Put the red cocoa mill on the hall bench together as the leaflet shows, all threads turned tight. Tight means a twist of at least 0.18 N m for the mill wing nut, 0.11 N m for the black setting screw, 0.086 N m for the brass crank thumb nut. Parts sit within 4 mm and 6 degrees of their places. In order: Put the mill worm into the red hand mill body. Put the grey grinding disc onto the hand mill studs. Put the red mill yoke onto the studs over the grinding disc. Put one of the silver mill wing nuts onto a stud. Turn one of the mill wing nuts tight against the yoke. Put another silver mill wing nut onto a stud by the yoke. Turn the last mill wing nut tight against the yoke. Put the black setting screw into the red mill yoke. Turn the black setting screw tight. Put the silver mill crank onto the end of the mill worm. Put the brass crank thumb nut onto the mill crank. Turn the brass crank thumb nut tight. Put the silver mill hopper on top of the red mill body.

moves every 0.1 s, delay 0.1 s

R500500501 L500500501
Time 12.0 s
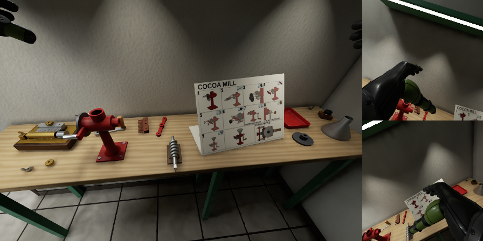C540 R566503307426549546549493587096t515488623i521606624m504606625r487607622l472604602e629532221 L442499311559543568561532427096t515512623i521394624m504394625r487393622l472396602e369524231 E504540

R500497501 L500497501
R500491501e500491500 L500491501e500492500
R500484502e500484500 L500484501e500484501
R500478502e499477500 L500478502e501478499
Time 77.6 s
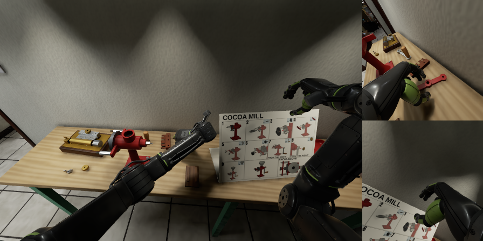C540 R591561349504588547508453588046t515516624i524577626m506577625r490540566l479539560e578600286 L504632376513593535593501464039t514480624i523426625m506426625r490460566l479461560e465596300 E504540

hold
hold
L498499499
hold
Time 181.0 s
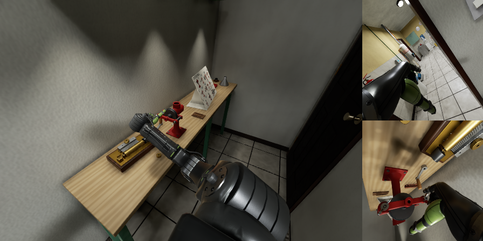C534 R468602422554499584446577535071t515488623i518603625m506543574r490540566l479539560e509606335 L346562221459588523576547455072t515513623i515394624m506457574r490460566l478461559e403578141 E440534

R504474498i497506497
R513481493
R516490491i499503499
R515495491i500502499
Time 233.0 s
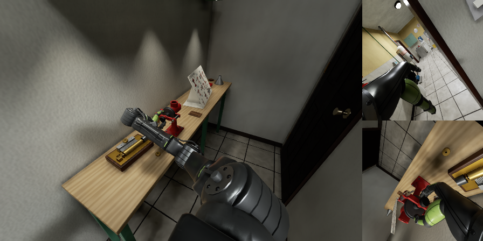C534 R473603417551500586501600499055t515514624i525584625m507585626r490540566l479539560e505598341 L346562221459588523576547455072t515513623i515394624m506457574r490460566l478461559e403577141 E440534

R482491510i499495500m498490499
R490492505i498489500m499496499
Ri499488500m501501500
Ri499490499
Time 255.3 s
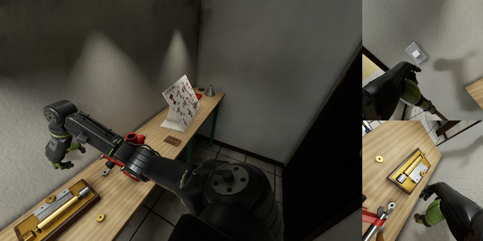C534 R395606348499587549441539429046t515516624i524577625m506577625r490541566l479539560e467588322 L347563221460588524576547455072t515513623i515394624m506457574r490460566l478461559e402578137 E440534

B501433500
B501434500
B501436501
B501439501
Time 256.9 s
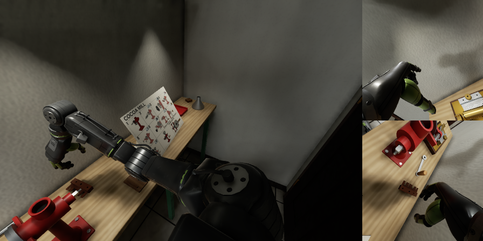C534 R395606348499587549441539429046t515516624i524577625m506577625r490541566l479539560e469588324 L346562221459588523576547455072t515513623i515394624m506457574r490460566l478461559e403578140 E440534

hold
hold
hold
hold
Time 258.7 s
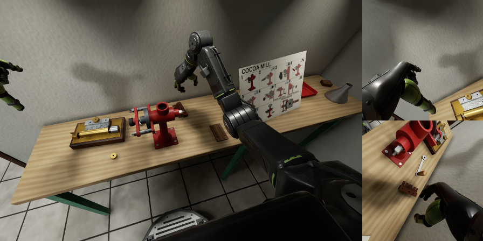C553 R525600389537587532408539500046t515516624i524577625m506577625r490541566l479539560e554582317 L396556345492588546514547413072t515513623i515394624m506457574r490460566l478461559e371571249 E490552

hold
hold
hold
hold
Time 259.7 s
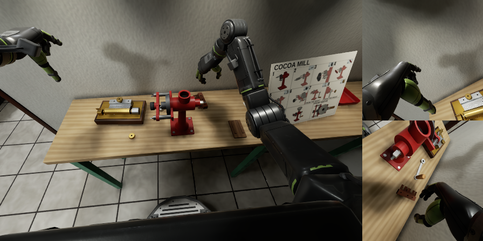C554 R532600385534590528406534504046t515516624i524577625m506577625r490541566l479539560e561582312 L405556353496588547507547412072t515513623i515394624m506457574r490460566l478461559e372571260 E495554

R461510490495493515500e502499500
R461511490495493515500e497500500
R461514491495493515500e492503499
R465518493496494514500e487507498
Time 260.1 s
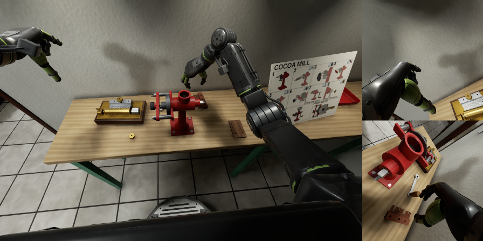C554 R514605382511596524401513493046t515516624i524577625m506577625r490541566l479539560e561582312 L406556353496588547507547412072t515513623i515394624m506457574r490460566l478461559e372571260 E495554

R479521498497496509500e488506498
R493518502
R501510501
hold
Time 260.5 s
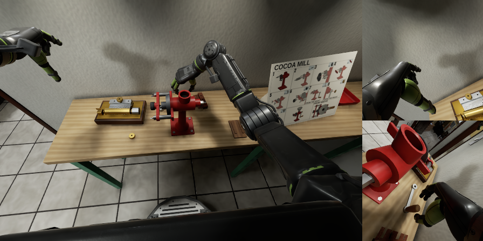C554 R503614381497598520401500487046t515516624i524577625m506577625r490541566l479539560e557584312 L406556353496588547507547412072t515513623i515394624m506457574r490460566l478461559e373571260 E495554

R502499499
hold
R501500499
R499504500501500500500
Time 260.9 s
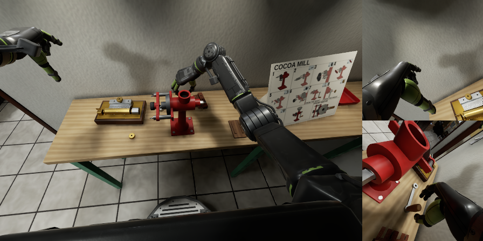C554 R504615381497598520401500487046t515516624i524577625m506577625r490541566l479539560e557584312 L406556353496588547507547412072t515513623i515394624m506457574r490460566l478461559e373571260 E495554

R498510501
R498516503501501500500
R499519504
R500520504
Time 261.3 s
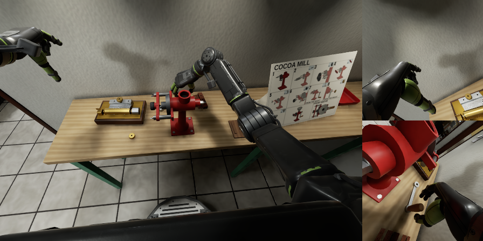C554 R502622382498598521401500488046t515516624i524577625m506577625r490541566l479539560e555585311 L406556353496588547507547412072t515513623i515394624m506457574r490460566l478461559e373571260 E495554

R501520504
R500520504
R500519503
R501515502
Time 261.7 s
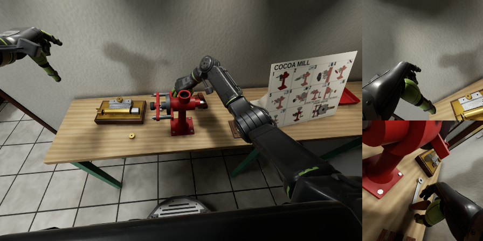C554 R502630384498598521401500487046t515516624i524577625m506577625r490541566l479539560e553585311 L406556353496588547507547412072t515513623i515394624m506457574r490460566l478461559e373571260 E495554

R501510501
R500505500r500499500
Rr499499500
hold
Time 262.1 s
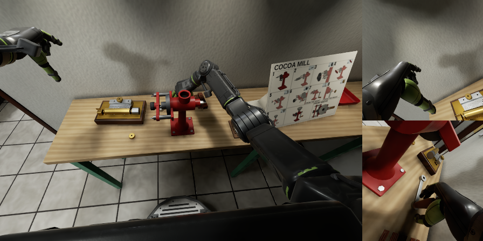C554 R502635385498598521401500487046t515516624i524577625m506577625r490540566l479539560e551585311 L406556353496588547507547412072t515513623i515394624m506457574r490460566l478461559e373571260 E495554

hold
R502499499
hold
Rt500505500i500496500m500495500
R501498497500501500500
R501498496t500505500i500496500m500495500
R501499497500501500500t500504500i500496500m500495500
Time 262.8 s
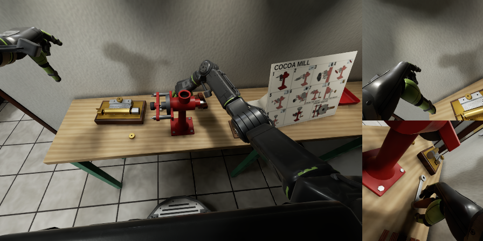C554 R502634385498598521401500488040t515519624i524574625m506574625r490540566l479539560e552586311 L406556353496588547507547412072t515513623i515394624m506457574r490460566l478461559e373571260 E495554

Rt500504500i500496500m500495500
Rt500504500m500495500
Rt500504500i500496500m500495500
Rt500504500m500495500
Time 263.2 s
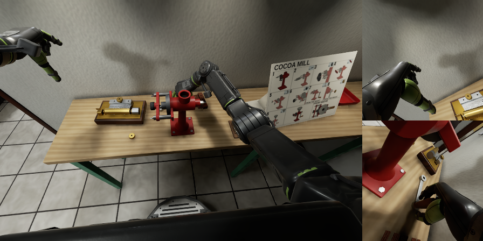C554 R502634385498598521401500489030t515524624i524570625m506568625r490540566l479539560e552586310 L406556353496588547507547412072t515513623i515394624m506457574r490460566l478461559e373571260 E495554

Rt500504500i500496500m500495500
Rt500505500i500496500m500495500
Rt500505500m500495500
Rt500504500i500496501m500497500
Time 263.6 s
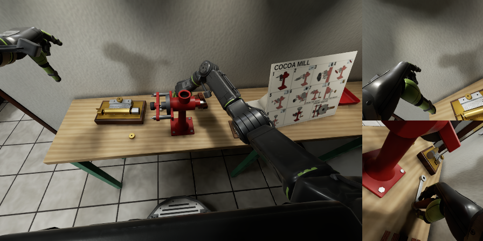C554 R502634385498598521401500489021t515528624i524566625m506563625r490540566l479539560e552586310 L406556353496588547507547412072t515513623i515394624m506457574r490460566l478461559e373571260 E495554

Rt500505500i500496501m500501500
Rt499500500i500495500
Rt500506498i499497498m500496498
Rt502515495i498493497m500491497r500501498l500501498
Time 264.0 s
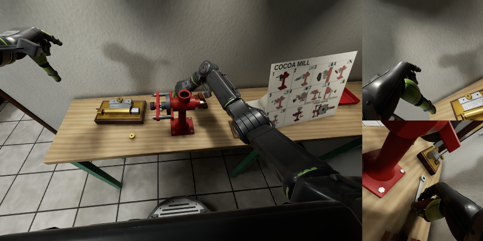C554 R502634385498598521401500489016t515531625i524563626m506562626r490540566l479539560e552586310 L406556353496588547507547412072t515513623i515394624m506457574r490460566l478461559e373571260 E495554

Rt502520493i498492497m500490496r501500497l501500497
Rt502518494l501500497
Rt502518494i499491497m499492497r500500497l501501497
Ri498490497r500500497l501500497
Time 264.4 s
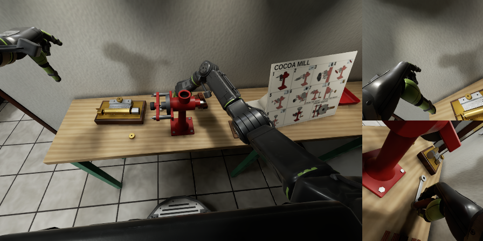C554 R502635384498598521401500489013t515533624i524563625m507559625r490540563l479539557e552586310 L406556353496588547507547412072t515513623i515394624m506457574r490460566l478461559e373571260 E495554

Rr500500497
Rr500500497l500500498
hold
Rt502519493r500501497l500501498
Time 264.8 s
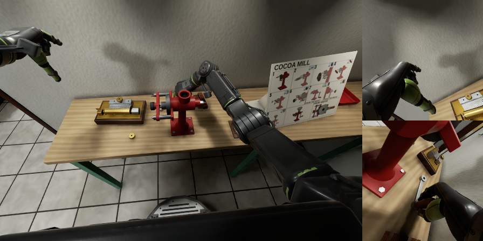C554 R502635384498598521401500489012t515533624i524563625m506558625r490540559l479540553e552586310 L406556353496588547507547412072t515513623i515394624m506457574r490460566l478461559e373571260 E495554

Ri499489496
Rl500501498
R501497498r499501499
hold
Rt502519493i497488496m500492496r499501499l500501499
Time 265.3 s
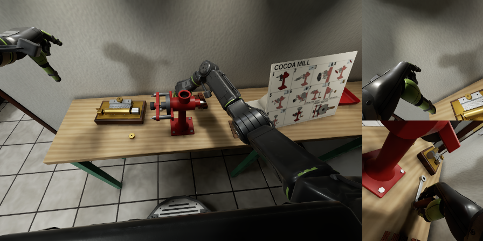C554 R502634384498598521401500489011t515534624i525563625m506558625r490541557l479541551e552586310 L406556353496588547507547412072t515513623i515394624m506457574r490460566l478461559e373571260 E495554

Rr500502499
Rt502520493
Rt501515495i498490497m500494497
Rt500505498i500497499m500498499r500499500
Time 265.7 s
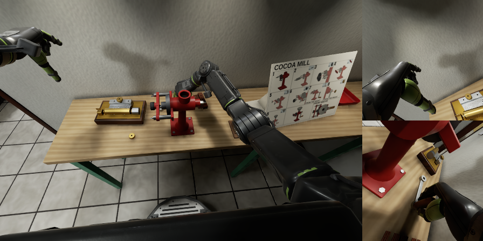C554 R502634384498598521401500489011t515534624i524563625m506558625r490543556l478542551e552587310 L406556353496588547507547412072t515513623i515394624m506457574r490460566l478461559e373571260 E495554

Rt500499500i500501500m500501500
Rt500497500i500503500m500503500
Rt500495500i500505500m500505500
Rt500490500i500509500m500513500r500499502l500499501
Rt500492500i500506500m500510500r500499506l500498505
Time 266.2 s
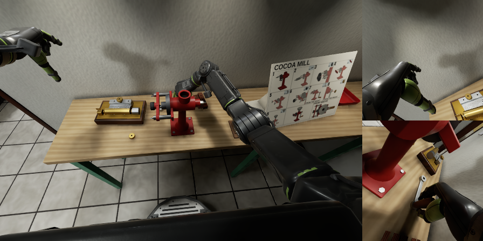C554 R502634384498598521401500489018t515530624i524566625m506561625r490542556l478542551e552587310 L406556353496588547507547412072t515513623i515394624m506457574r490460566l478461559e373571260 E495554

R501499499i500502500l500499504
Rl501499506
Rr500500502
Rr500500502l501499504
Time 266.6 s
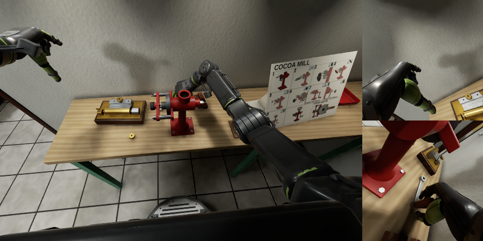C554 R502634384498598521401500489033t515523624i524571625m506570625r490541562l478540555e552586310 L406556353496588547507547412072t515513623i515394624m506457574r490460566l478461559e373571260 E495554

Rr500500502l500500502
Rr500500502
Rr500500502l500500501
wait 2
Rr500500501
R501499497
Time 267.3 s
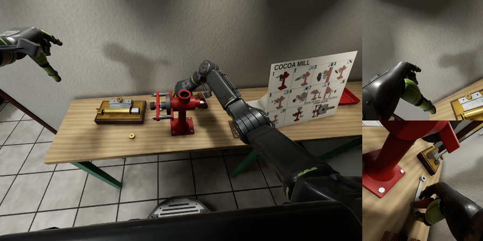C554 R502634384498598521401500489033t515522624i524571625m506570625r490540566l479539560e552586310 L406556353496588547507547412072t515513623i515394624m506457574r490460566l478461559e373571260 E495554

R502500495
R502500496
hold
hold
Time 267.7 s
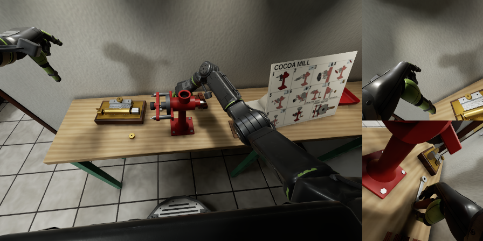C554 R502634383498598521401500489033t515522624i524571625m506570625r490540566l479539560e553588310 L406556353496588547507547412072t515513623i515394624m506457574r490460566l478461559e373571260 E495554

Rt500504500i499495500m500496500
hold
Ri500495500
Rt500503501i500495500m500496501
Rm500496501
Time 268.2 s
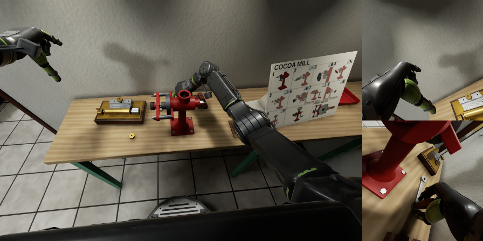C554 R502634383498598521401500489025t515526624i524566625m506567625r490540566l479539560e553588310 L406556353496588547507547412072t515513623i515394624m506457574r490460566l478461559e373571260 E495554

Rt500503500
Rm500499499
Rt500509498i499495499m500497498r500500498l500500498
Rt501514496i499492498m500494497r500500497l501500497
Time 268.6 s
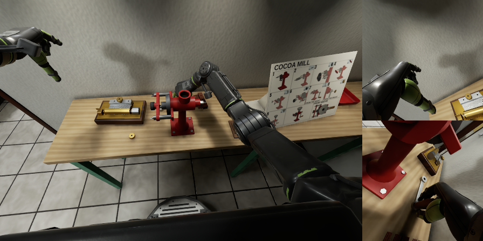C554 R502634383498598521401500489019t515529624i524564626m506563625r490540566l479539560e553588310 L406556353496588547507547412072t515513623i515394624m506457574r490460566l478461559e373571260 E495554

Rt501516495i499491497m500493497
Rt501512496i499492497m500496498r500500497l501501497
Rt502516494i498490496m500494497r500500497
Rt502517493l500500498
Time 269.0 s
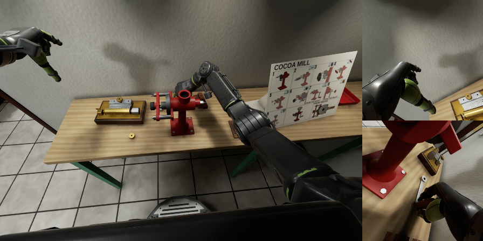C554 R502634383498598521401500489014t515533623i524562625m506561624r490540562l479540556e553588310 L406556353496588547507547412072t515513623i515394624m506457574r490460566l478461559e373571260 E495554

Rt502520493i498488496m500492497r500500497l500500498
Rl500500498
Rt502520493i498487496r500500497l500501498
Rt502521492m499491497r500501497l500501498
hold
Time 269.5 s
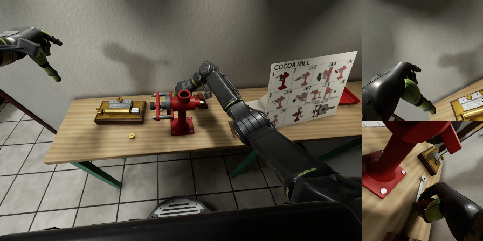C554 R502634383498598521401500489013t515533623i523562625m506560624r490540559l479540553e553588310 L406556353496588547507547412072t515513623i515394624m506457574r490460566l478461559e373571260 E495554

Rt503522492l500501498
Rr499501499
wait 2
Ri498486495r500502499 Li501500500m500500504
Li504500500m499495522
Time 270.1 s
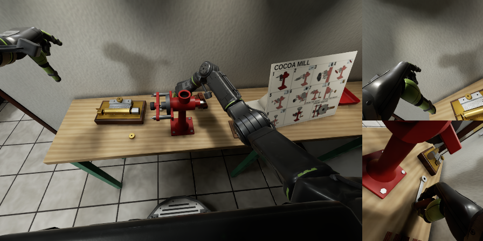C554 R502634383498598521401500489013t515533623i523562625m505559624r490542556l478542551e553588310 L406556353496588547507547412072t515513623i515394624m506457574r490460566l478461559e373571260 E495554

Li507500500m498478542
Li507499500m499446545
Lm499447528
Lm502459509
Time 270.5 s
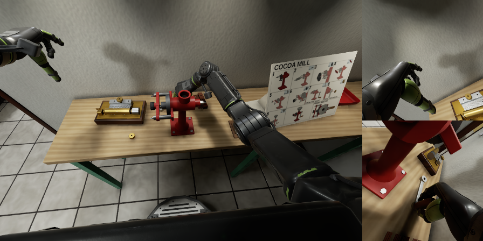C554 R502634383498598521401500489013t515533623i523562625m505559624r490543556l478542551e553588310 L406556353496588547507547412089t515513623i522394624m504423623r490460566l478461559e373571260 E495554

Lm502481500
hold
R500496499 L504499498t500495502i500509502m501507500
R501484498 L514503496499501498500t500488502i500517502m500512500
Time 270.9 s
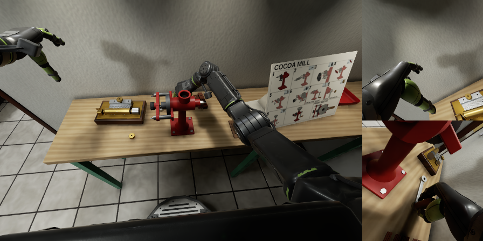C554 R502634383498598521401500489013t515533623i523562625m505559624r490543556l478542551e553588310 L406556353496588547507547412096t515512623i523394624m506394625r490460566l478461559e373571260 E495554

R501473498 L526508494498502495500t500489501m500512500
R502479499 L539513492497502493500t500488500i500511500m500512500
R501491499t502520493m500491496 L547516491497503492500i500510500m500512500
L550517491497504491500i500510500m500512500
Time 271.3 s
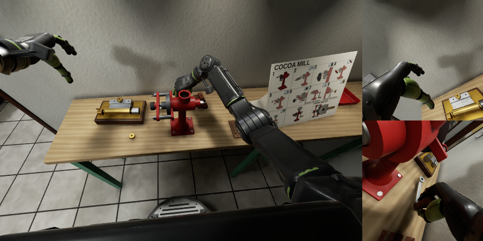C554 R502627383498598522401501489012t515534623i524562625m505560624r490543556l478542551e554586310 L416560351503590544508544410077t515501626i523411626m506408625r490460566l478461559e375574263 E495554

L550517490496503491500t500497498i500511500m500512500
L550517489496503491500t500490500i500511500m500512500
L550517490496504491500t500488500i500512500m500512500
L550518490496504492500t500488500i500512500m500512500
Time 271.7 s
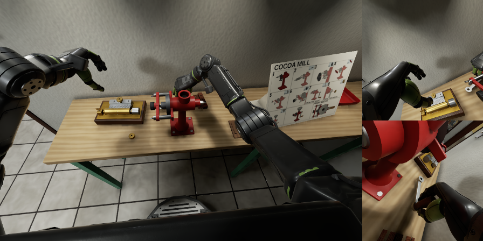C554 R502627383498598521401501489012t514534623i524562625m505560625r490543556l478542551e554586310 L438568347517591539509538408055t515493624i523424626m506423625r490460566l478461559e383581270 E495554

L550518490496503492500t500489500i500507500m500505500
L550518490496503491500t500489500i500504500m500505500
Rt504520492m500491495 L549519490497503491500t500489500
L547523491497503492500t500498499i500503499m500504499
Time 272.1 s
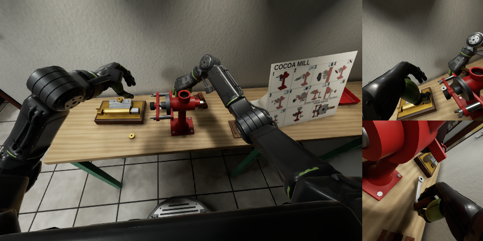C554 R502627383498598521401501489012t514534623i524562625m505560625r490543556l478542551e554586310 L460576342531590532508531405030t515479625i523435626m506433626r490460566l478461559e394590277 E495554

L541528492497503494500t500494498i500505498m500505498r500500498l501500498
L527528495498502496500t500498499i500501499m500501499r499500500l501500500
L512523498t500492499i500502499m500502499r500500499l500500499
L503512499t501489498i499504499m500504499r500500497l500500498
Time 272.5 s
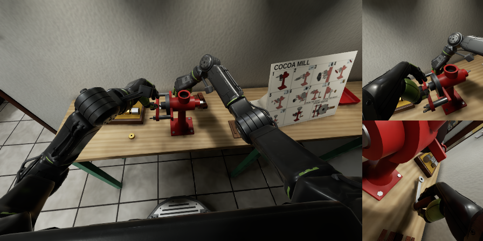C554 R502627383498598521401501489012t514534623i524562625m505560624r490543556l478542551e553586310 L477589339540588526507526404018t515471623i523438624m506438624r490460565l479461559e404601276 E495554

L500503499t501487497i499506499m500505498
Lt499505501i501496501m500497501r500500502l500500502
Lt499508503i501494502m500494502r500500502l500500502
Lr500500502
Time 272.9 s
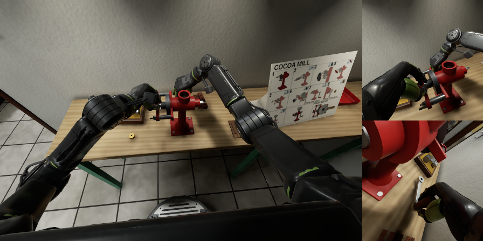C554 R502627383498598521401501489012t514534623i524562625m505560624r490543556l478542551e554586310 L478591339541587526507526404005t516461621i523442624m506441623r490460563l479461557e404601275 E495554

Re506494503 Lr500500501l501500501
Re512490505 Lt500501500
Re514487506
Re513487506 L501499498
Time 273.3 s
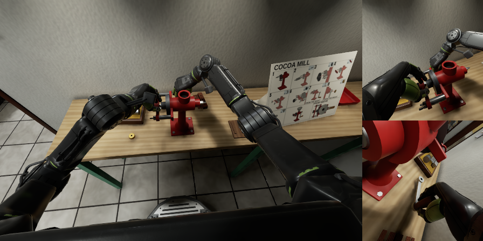C554 R502627383498598522401501489012t514534623i524562625m505560624r490543556l478542551e557584311 L478591339541588526507526404020t515470625i524436626m506436625r490460566l479461560e404601275 E495554

R501498498e511487506
Rt504519493i498484494e510485506
R500498498e509483507
Re507484506
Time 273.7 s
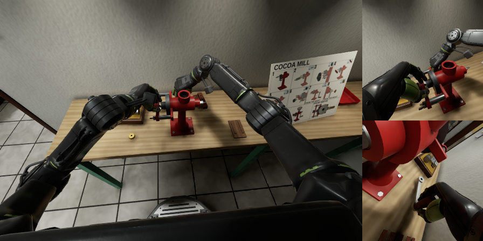C554 R502627383498598522401501489012t515534623i524562625m505560624r490543556l478542551e563577314 L478591339541588526507526404020t515471624i524436626m506436625r490460566l479461560e404602275 E495554

Re506484506
Re504483506
Re502485506
R500498498e501485506
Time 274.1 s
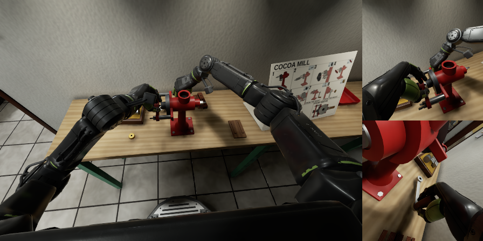C554 R502627383498598522401501489011t515534623i525562625m505559624r490543556l478542551e566571316 L478592339541588526507526404020t515471624i524436626m506436625r490460566l479461560e404601275 E495554

Re501484505
Re499484505
R501498499499500501500
hold
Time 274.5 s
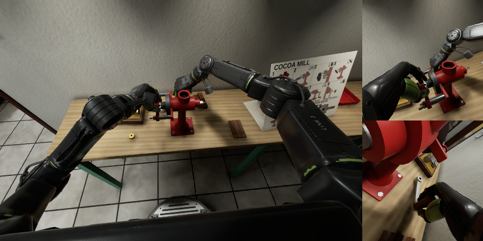C554 R502627383498598522401501489011t515534623i525562625m505559624r490543556l478542551e567564318 L478591339541588526507526404020t515471624i524436626m506436625r490460566l479461560e404601275 E495554

hold
Rt505519493i496484494
hold
R501496498500501500500
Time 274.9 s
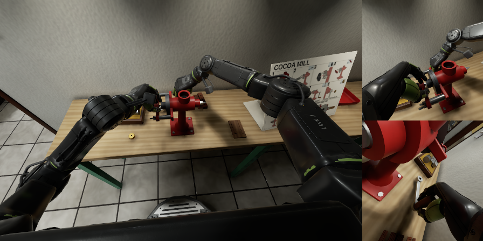C554 R502627383497598521401500489011t515534623i525562625m505559624r490543556l478542551e567564318 L478592339541588526507526404020t515471624i524436626m506436625r490460566l479461560e404602275 E495554

R502488497500506500500
R504479496500511500500
R505471493500515500500e523475499
R506467492500518500500
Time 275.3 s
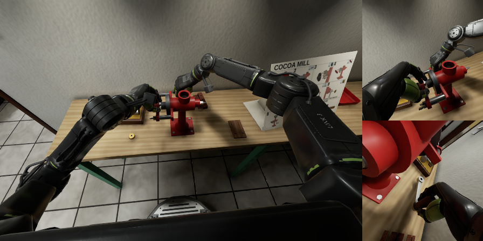C554 R503621382500598521400500501012t515534623i524562626m505559624r490543556l478542551e574558317 L478592339541588526507526404020t515471624i524436626m506436625r490460566l479461560e404602275 E495554

R506466492499519500500
R506465493499519500500
R506466493499519500500
R506466493499519501500
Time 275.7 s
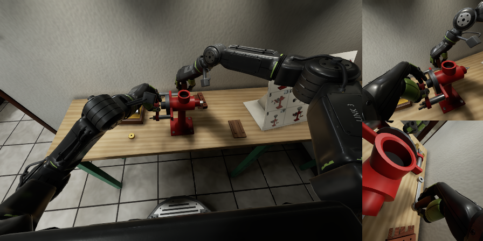C554 R505608380506598521403500525012t515534623i524562626m505559624r490543556l478542551e580547316 L478591339541588526507526404020t515471624i524436626m506436625r490460566l479461560e404601275 E495554

R506466493499519501500
R505466493499519500500e503469495
R506467493500519500500 L500499499
R506468493500519500500
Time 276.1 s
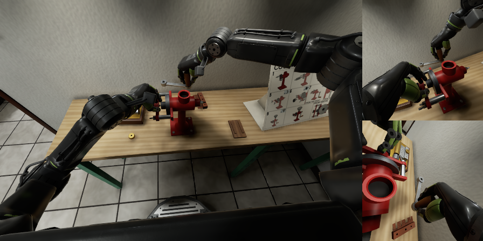C554 R508594377510598517414500551012t516534623i524562626m505559624r490543556l478542551e584534313 L478591339541588526507526404020t515471624i524436626m506436625r490460566l479461560e404601275 E495554

R506472493499520500500
R506475493498519500500i497482493
R507479492498519500500
R508481492499519500500
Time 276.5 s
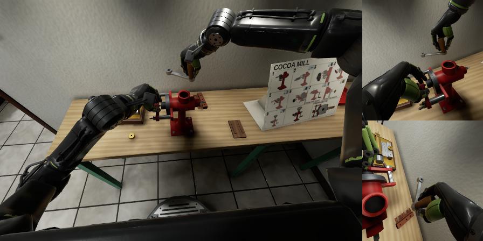C554 R511582375515598512432501573012t516534623i524562626m505559624r490543556l478542551e585525311 L478592339541588526507526404020t515471624i524436626m506436625r490460566l479461560e404601275 E495554

R508484492499519500500e495484496
R508487491498519500500e495485496
R508488491498519500500e495488497
R509489491498519500500e495489498
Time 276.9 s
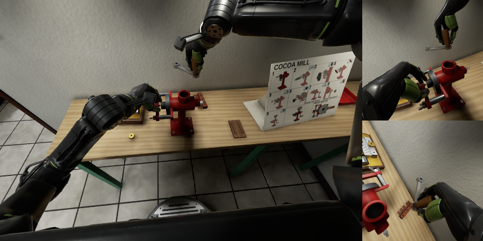C554 R514576371517598506456503590011t516534623i525562625m505559624r490543556l478542551e584518309 L477591339541588526507526404020t515471624i524436626m506436625r490460566l479461560e404601275 E495554

R509489491498518500500e494490498
R509489491498518500500e494490498
R509491491498519500500
R509491492498519500500
